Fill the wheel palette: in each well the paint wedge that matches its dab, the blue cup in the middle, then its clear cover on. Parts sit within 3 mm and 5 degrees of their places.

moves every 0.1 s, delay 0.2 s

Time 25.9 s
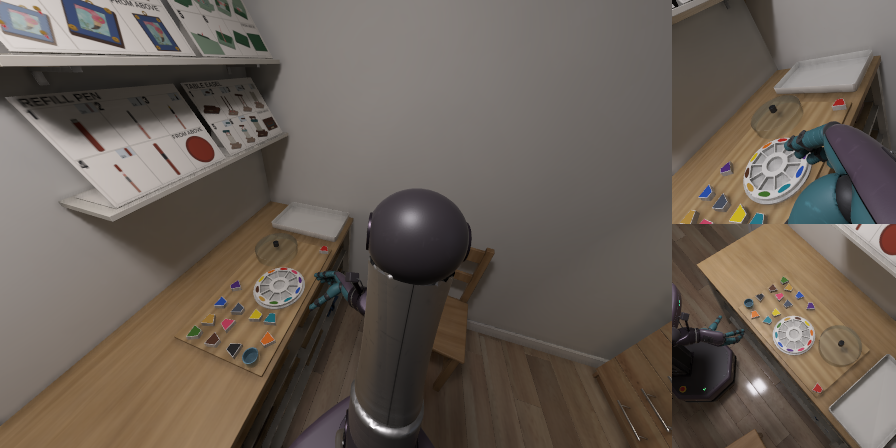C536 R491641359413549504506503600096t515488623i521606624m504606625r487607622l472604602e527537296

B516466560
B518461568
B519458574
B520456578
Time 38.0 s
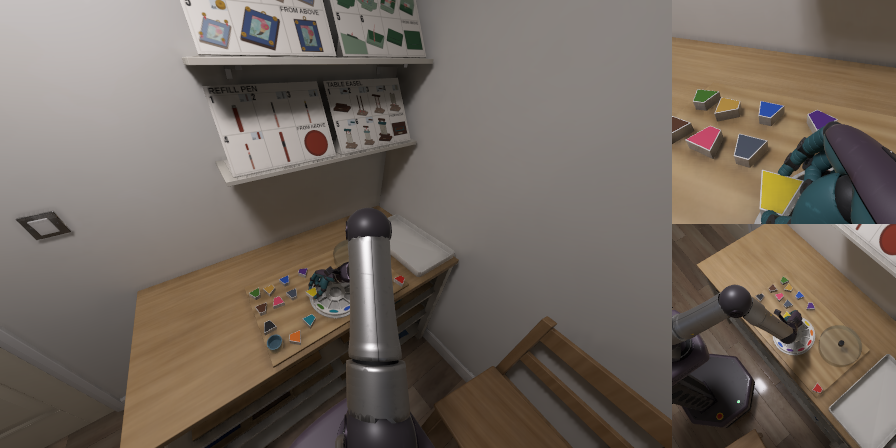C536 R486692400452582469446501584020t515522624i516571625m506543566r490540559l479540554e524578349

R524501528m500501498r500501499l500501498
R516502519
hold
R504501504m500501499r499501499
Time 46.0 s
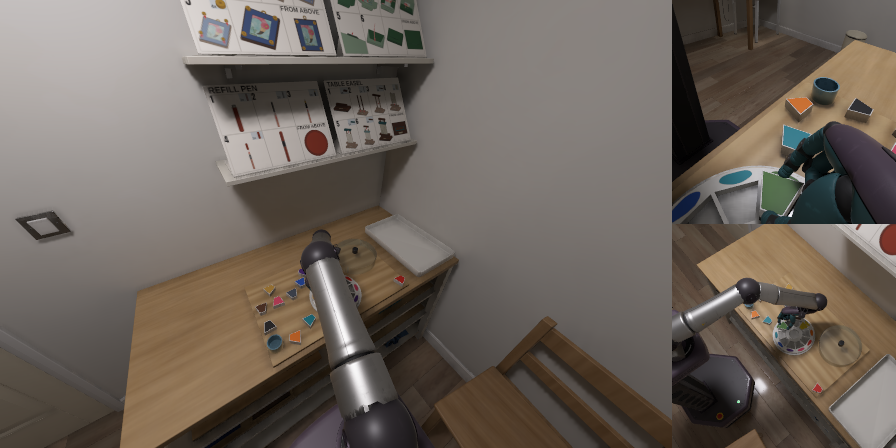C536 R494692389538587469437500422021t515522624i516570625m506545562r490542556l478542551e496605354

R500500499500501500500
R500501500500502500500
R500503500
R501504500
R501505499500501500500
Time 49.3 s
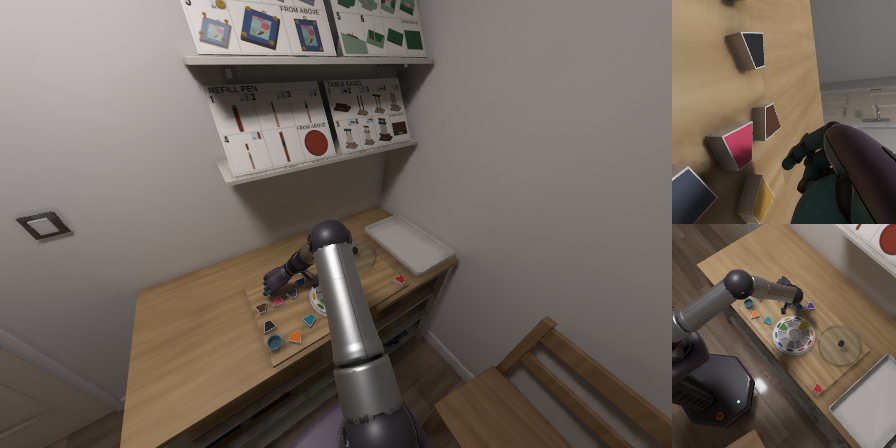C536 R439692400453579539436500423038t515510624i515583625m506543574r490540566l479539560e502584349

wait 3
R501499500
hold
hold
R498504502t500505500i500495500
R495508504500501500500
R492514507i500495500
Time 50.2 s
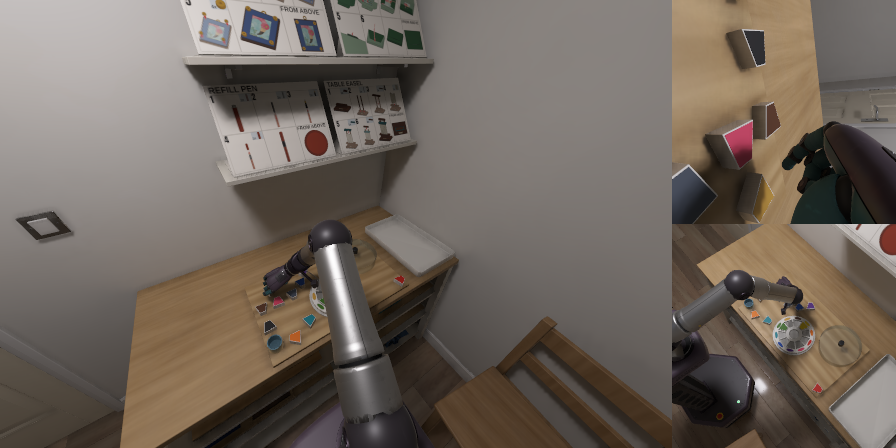C536 R439692400453579540436500423038t515510624i515583626m506543574r490540566l479539560e503584349

R490517508t499504500i500495500
R491515508t499504500i500495500
R493511505i500495500
R496506503t500504500i500494500
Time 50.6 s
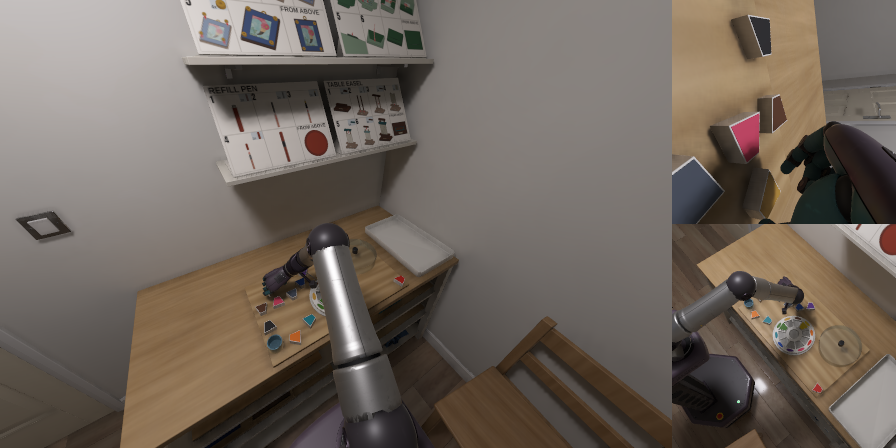C536 R436696403453579540435500424029t515516624i515576626m506543574r490540566l479539560e500590351

Rt500504500i500494500
Rt500504500i500494500
Rt500501500i500498500
Rt501507499i501492498m500500499r500500499l500500499
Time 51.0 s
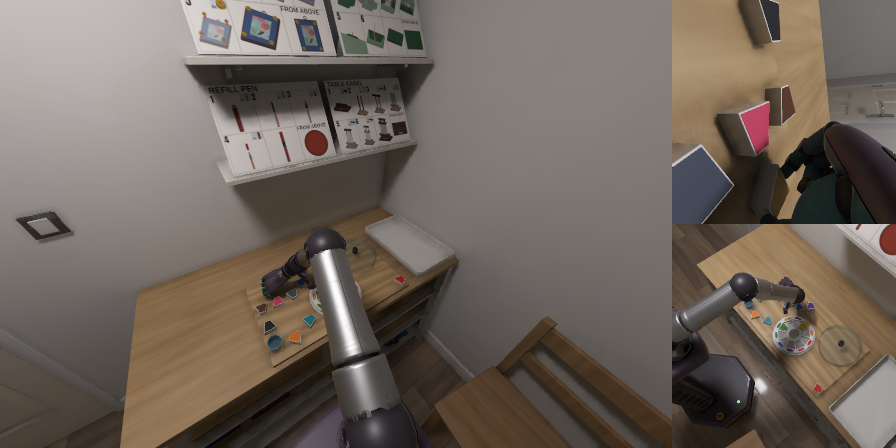C536 R435699404453579540435500424022t515520624i515571626m506543574r490540566l479539560e499592351

R501498499t501514497i502485496m500500497r500500497l500500497
R501491499t502517496i503482495l501500497
R505484498500501500500m500500497r500500497
R520478496500506500500t501518496i502482495m500500497r500500497l501501497
R538479493500512500500m500500497e527467492
R555485490500518500500m500500497r500500497
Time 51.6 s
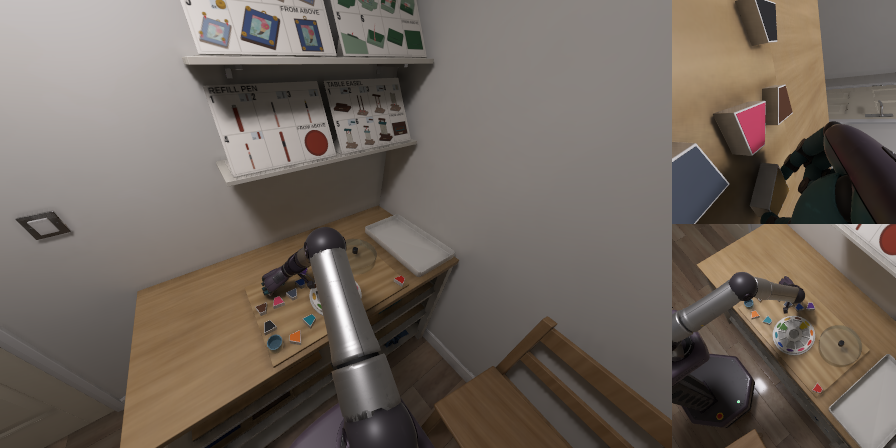C536 R435696404453579540435500424020t515521624i516569625m506543570r490540563l479539557e500588350

R565492488500521500500m500500497r500500497l500500498
R570497487500522500500
R572499487500522500500m500500497r500501497l500500498
R571499487500522500500
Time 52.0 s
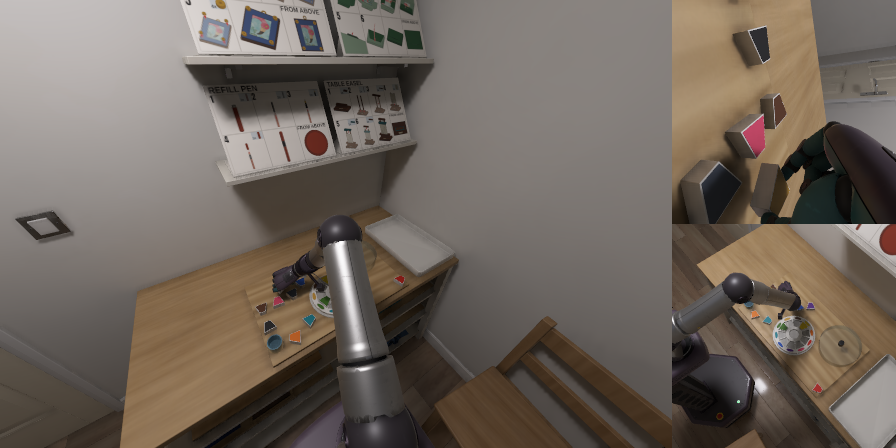C536 R453691402462579549421500438020t515521624i515569625m506543567r491540559l479540554e513577347

R569500487499522500500
R562500489499520500500m500501498r499501499l500501499
R553501490500517500500e531490491
R539502493500513499500e524494494
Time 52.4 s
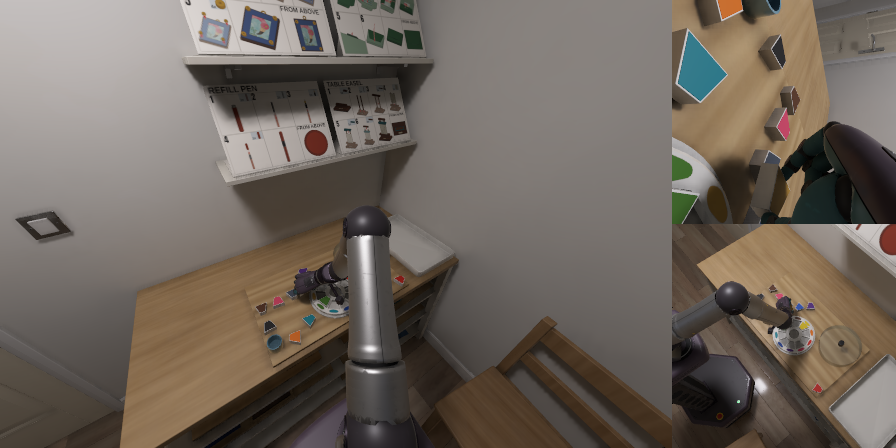C536 R476691398475579556408500460020t515521624i515569625m506543564r491541557l479540552e526570344

R526503495500509499500m500501500r500502499l500501499e516498497
R514502497
hold
hold
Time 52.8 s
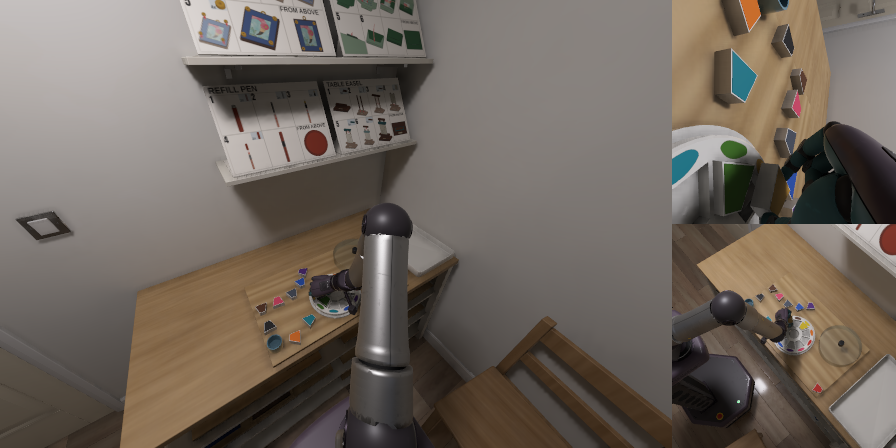C536 R489692397484579559404500474021t515521624i515569625m506545563r490542556l478541551e533569342

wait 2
R500500499
R500501499
R500503498
R500504499
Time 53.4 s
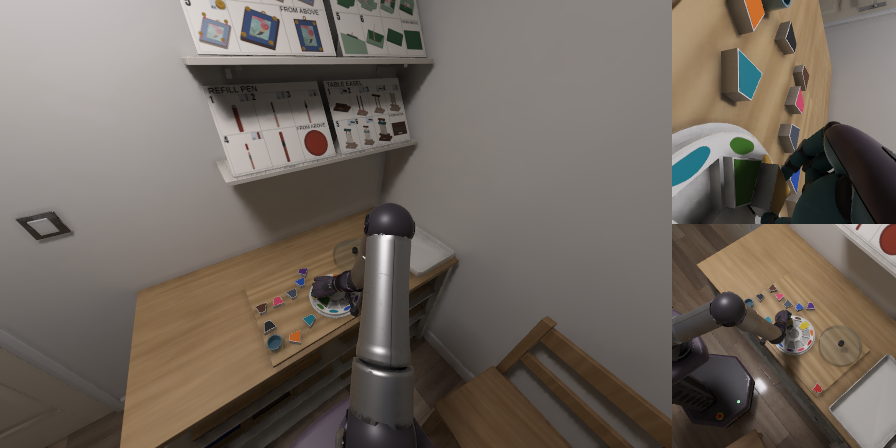C536 R490693396485579559403500475021t515521624i515569625m506545563r490543556l478542551e533569342

R500505499
R500505499
R500505499
R500505499
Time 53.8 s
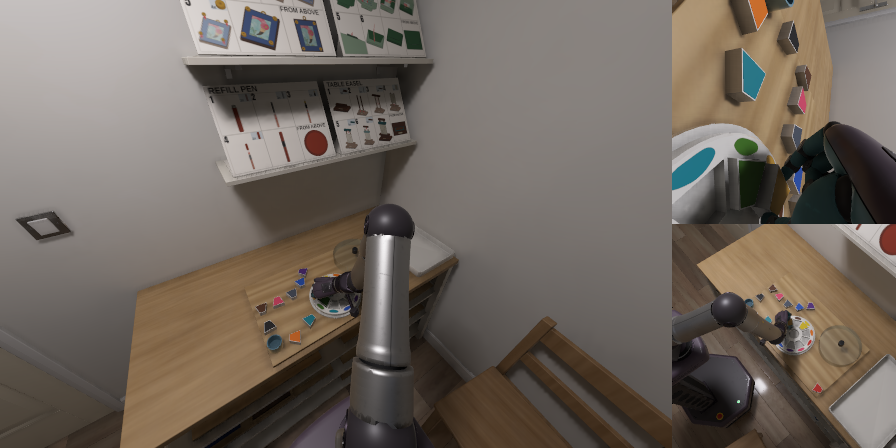C536 R490694396485579559403500475021t515521624i515569625m506545563r490543556l478542551e533570343

R500504499
hold
hold
hold
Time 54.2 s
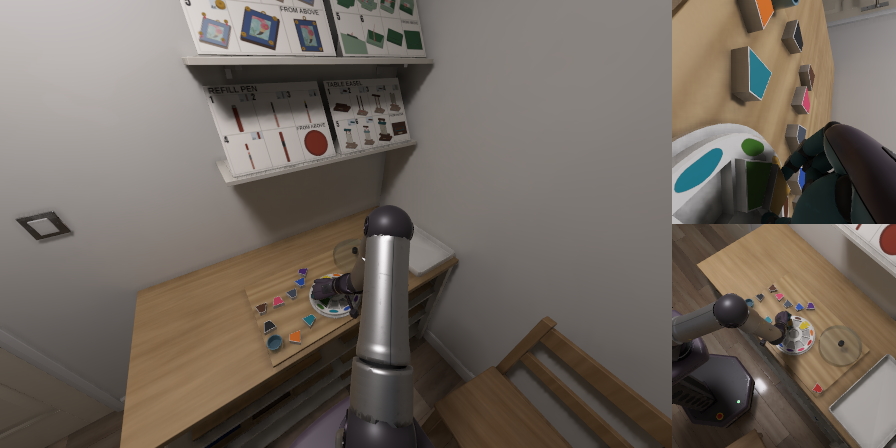C536 R490696396485579559403500474021t515521624i515569625m506545563r490543556l478542551e533571344

Rt501513498i502486497
R501498499t500504499i500495499
Rt500499500i500501500
R501496499t500497500i500503500
R500490498499502500500t500495500i500505500
R499483497497506500500t500488500i500513500m500499505r500498504l500499504
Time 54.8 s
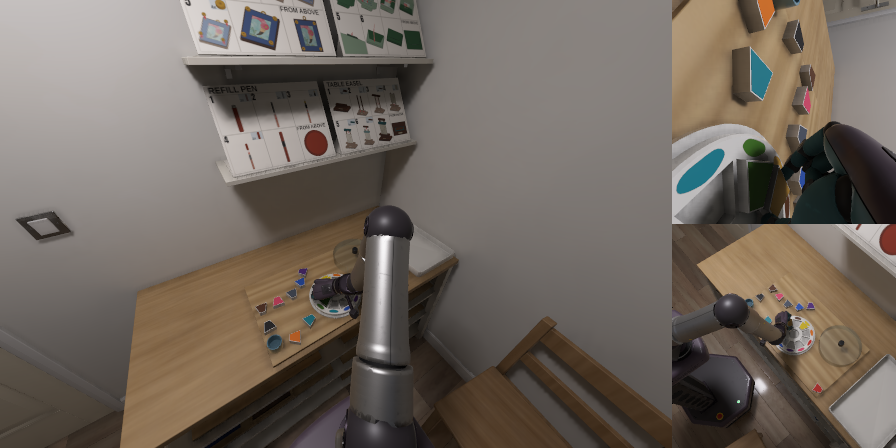C536 R490696396484579559403500474024t515520624i514571625m506545563r490543556l478542551e533571344

R497481493491516499500t500492500i500511500m500500506r500499504l500499503
R495484490485527499500t501496500m500500506r500498507l501498506
R494490486480535499500i501501500m500500506l500500503
R495494485478540501500m500499505r500500504l500500503
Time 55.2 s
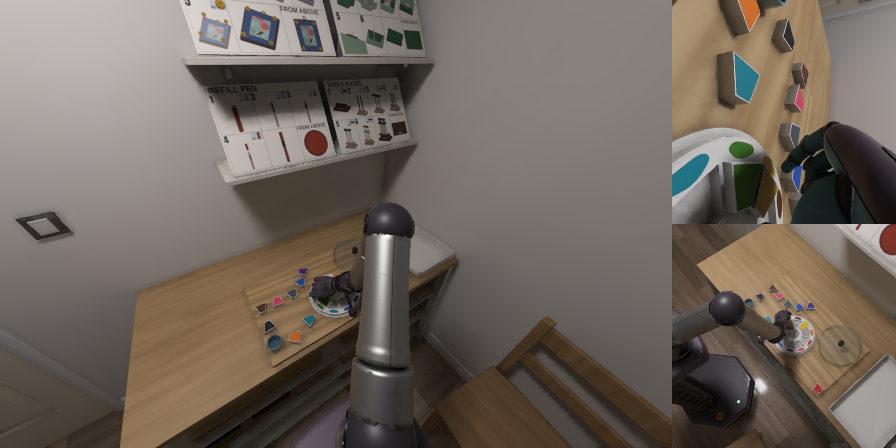C536 R490691395491582556401500484039t514510624i515583626m506545568r490541559l478540554e531565339

R496496485477541504500m500499504r500500502l500500502
R498497485478542507500r500500502
R498498485479542510500
R499498485480543512500r500500502l500500501
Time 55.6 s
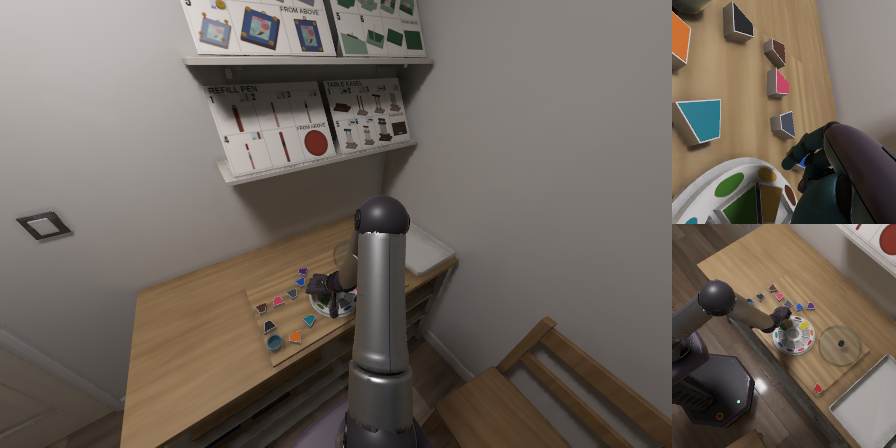C536 R489690390509594534404499528038t515511624i515583626m506544574r490541564l478540558e527560335

R500499484481542514500
R501499484483542516500
R503499483485542518500
R503499483488542520500l501499501
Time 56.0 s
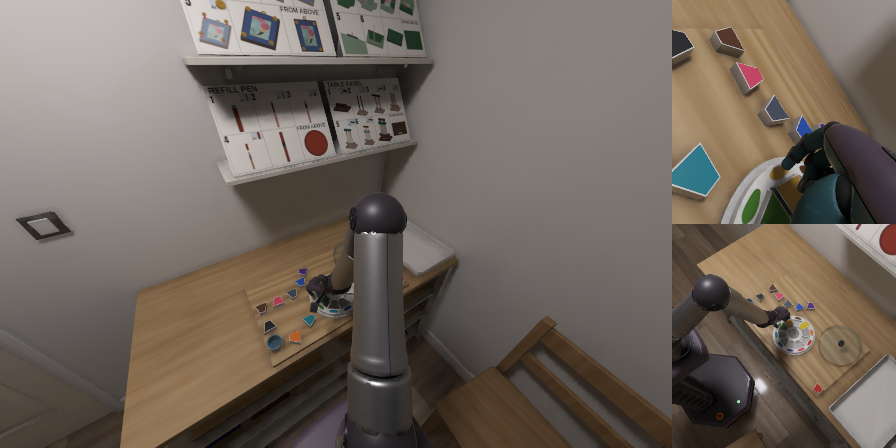C536 R489690384506600507429499570038t515511624i515583626m506544574r490541566l478540559e524557332

R503500481490542521500
R504501481493542522500
R504501480496543523500
R504501478498543523500
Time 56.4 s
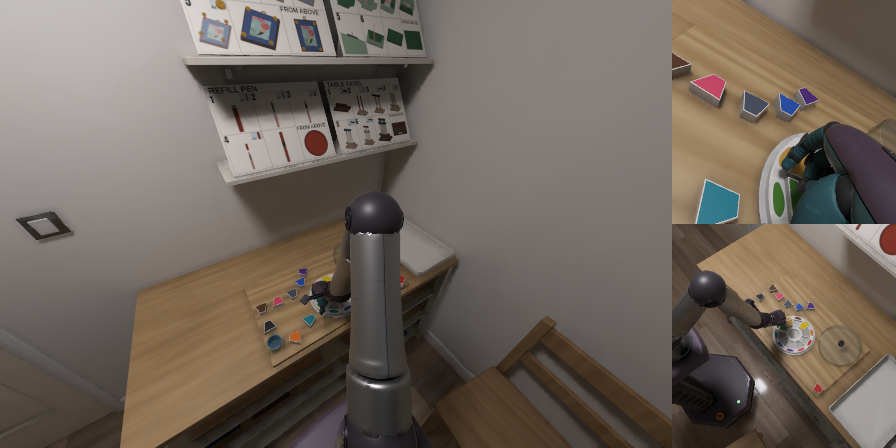C536 R488690378483598495469499595038t515511624i515583626m506544574r490541566l479539560e522556331

R503501477501543523500
R503502476504542522500
R502503477506541521500
R502503477508538519500
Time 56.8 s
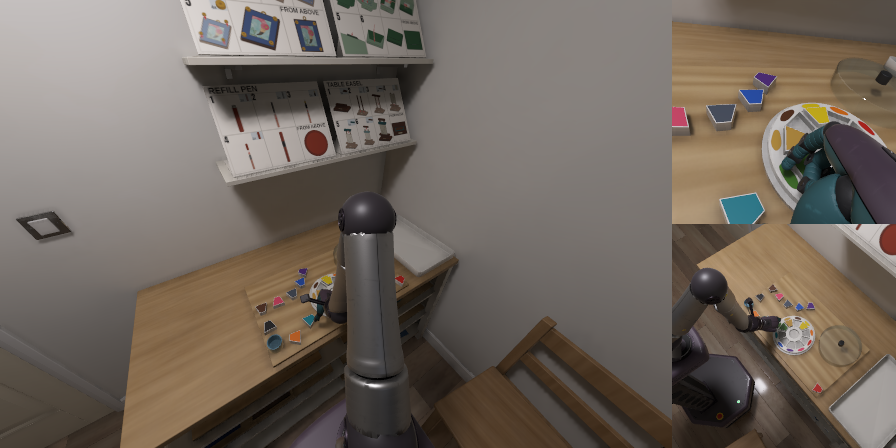C536 R488690372457590508518500598037t515511624i515583626m506544574r490541566l479539560e518559334

R501503480509533516500
R500504484508527512500
R498505490506519508500
R496506495504512505500
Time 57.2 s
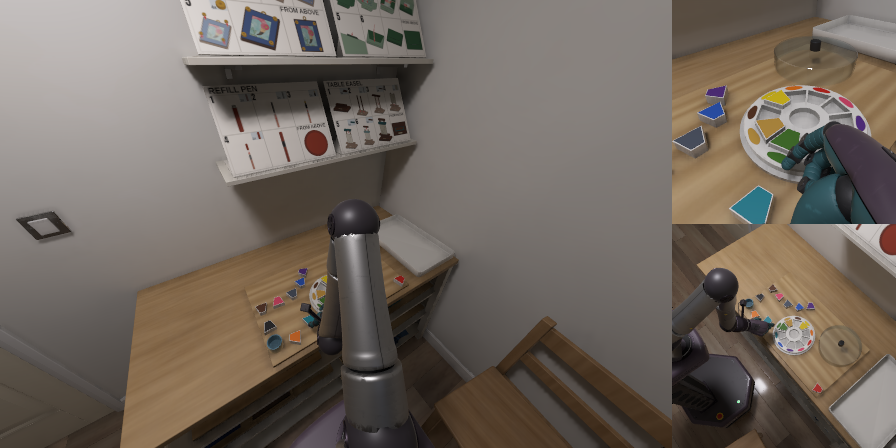C536 R488690366448578535556500583037t515511624i515583626m506544574r490541566l479539560e512569342

R497504498503507503500
hold
R500501500
R500500500500500500500
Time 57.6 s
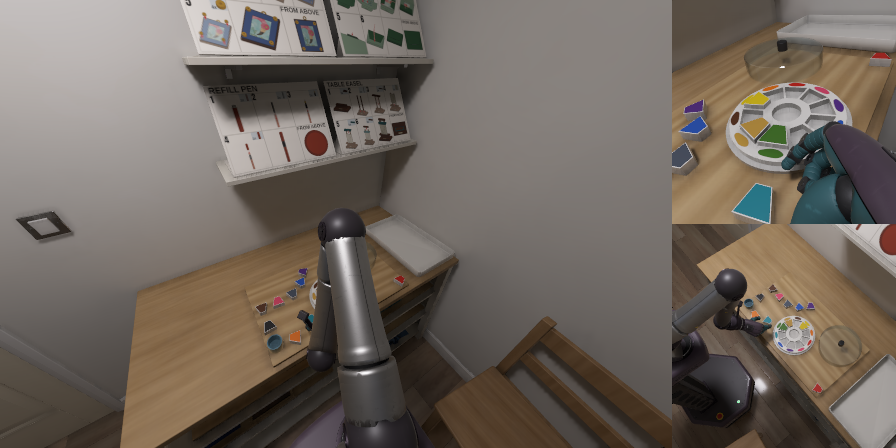C536 R487692365450573546568500574037t515511624i515583626m506544574r490541566l479539560e508575345

hold
hold
R498503502t500505500i500495500
R495508505
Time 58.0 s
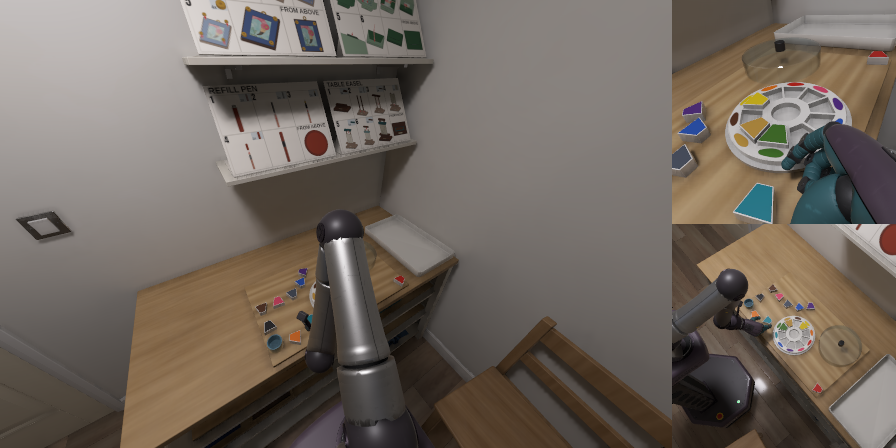C536 R487692365450573546568500573037t515511624i515583626m506544574r490541566l479539560e508575345

R491514509i500495500
R488517511t500504500i500495500
R489516510i499495500
R492512507t500504500i500495500
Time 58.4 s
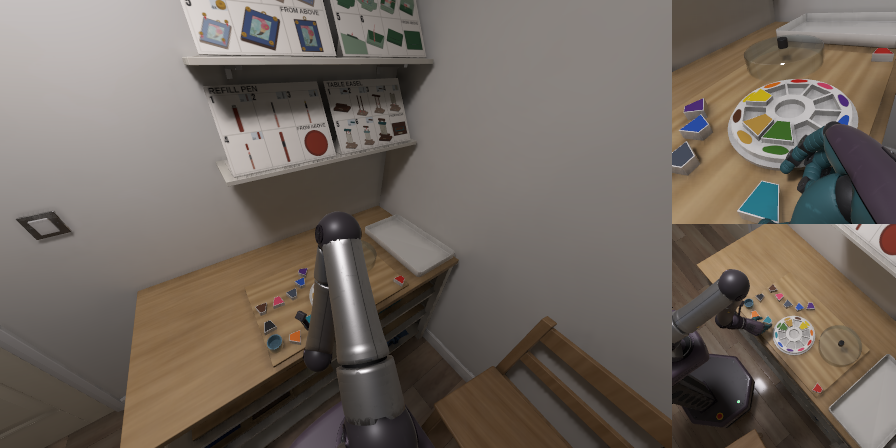C536 R484696367450573546568500573030t516516624i515577626m506544574r490541566l479539560e507578347

R496507504t500504500i500494500
Rt499504500i500494500
Rt500504500i500494500
Rt500503500i500496499
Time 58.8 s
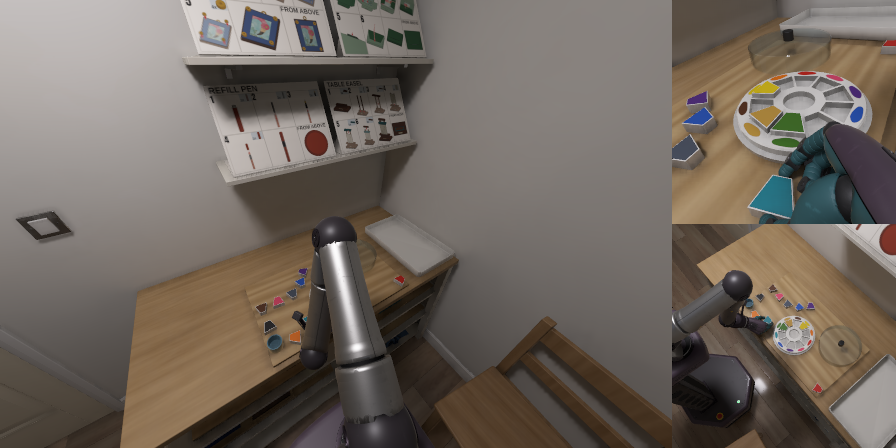C536 R482699369450573546568500573023t516520624i515571626m506544574r490541566l479539560e505581348

Rt500509498i501490497m500500498r500500498l500501498
R500498500t501516496i502484495m500500497r500500497l501500497
R501490500t501517496i502483495m500500497
R502480500500499500500t501518496i502483495m500500497r500500497l501500497
R508473505500494500500i502483496m500500497r500500497
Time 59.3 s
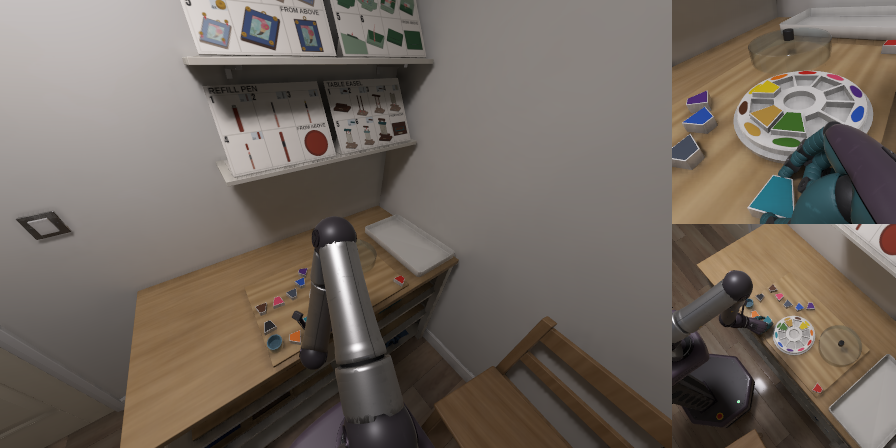C536 R482698369450573546568500573021t515521624i515569625m507544571r490540564l479539557e505581348

R515471510500488500500m500500497l500500498
R521478514500484500500i503483496m500500497r500500497l500500498
R523486515500482500500
R523493515500482500500m500500497r500500497l500501498
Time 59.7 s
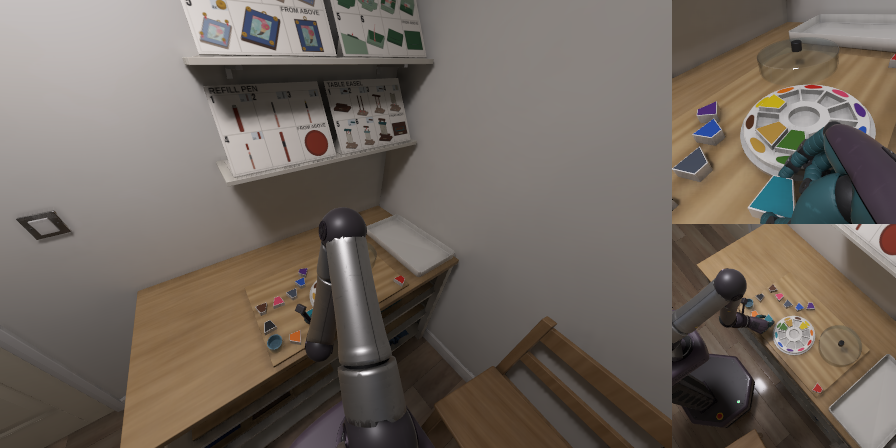C536 R485690372445573541560500580021t515521624i515569625m507544568r490540561l479539555e513570343

R523497516500482500500
R523498516501482500500m500500497r500501498l500501498
R523499515500482500500
R523500515500482500500
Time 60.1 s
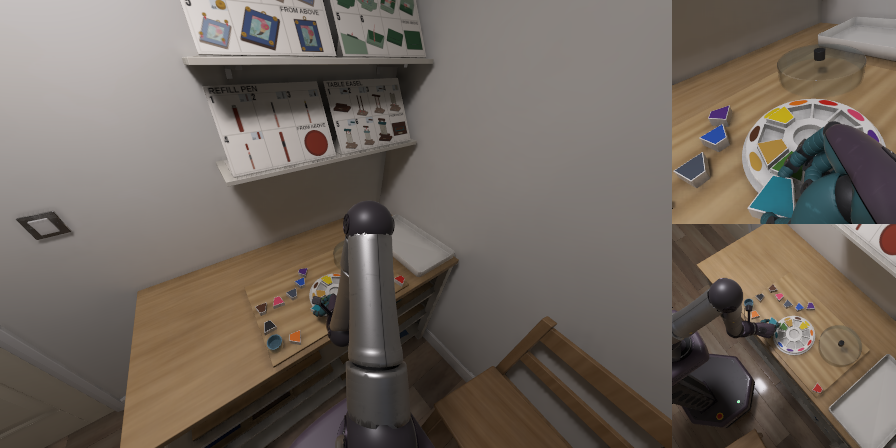C536 R492689377438573529543500590021t515521624i515569625m507544565r491540558l479540552e526567341

R522500515500482500500m500501499r499501499l500501499
R522501515500483500500
R521502514500483500500
R519503513500485500500r500501499
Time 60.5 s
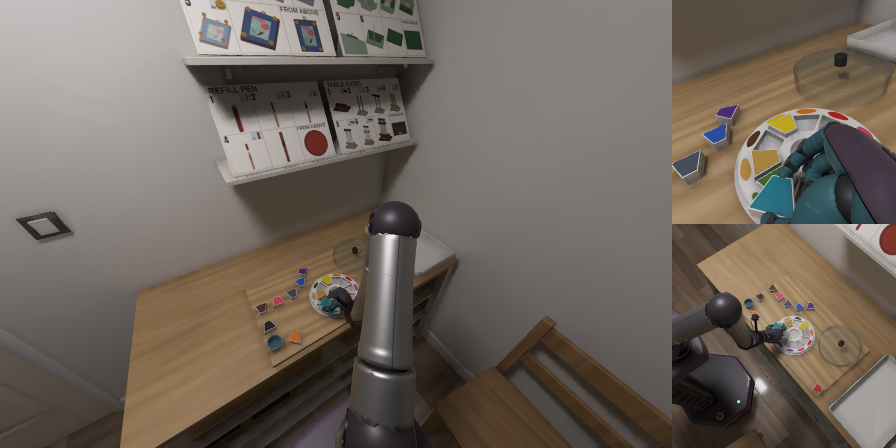C536 R499689382434573516524500597021t515521624i515569625m507545563r490542557l478541551e538567340

R517505511500487500500
R512508508500490500500
R508509504501493500500
R504508501
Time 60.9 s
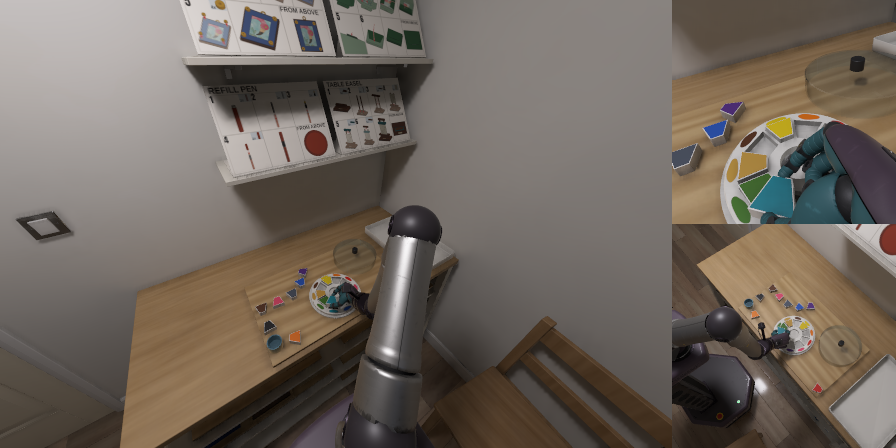C536 R504691386432573506509500600021t515521624i515569625m507545563r490542556l478541551e546569339

hold
R501501499500500500500
hold
hold
